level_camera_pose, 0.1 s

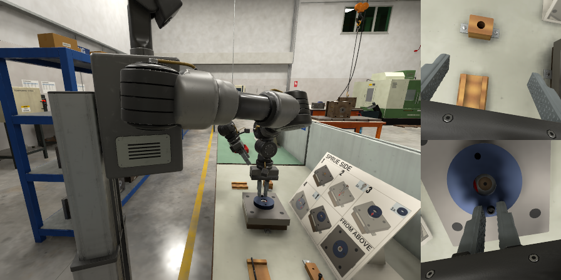R 229 419 756, 0 100 0, -100 0 2, 16. L 206 342 988, 57 82 -8, -13 -1 -99, 98. Base. Camera 515, 0 23 97, 100 0 0
R557605439500600500400500502016 L551586497557582492487499401098 B500500500

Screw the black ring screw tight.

R557605439500600500413500451016
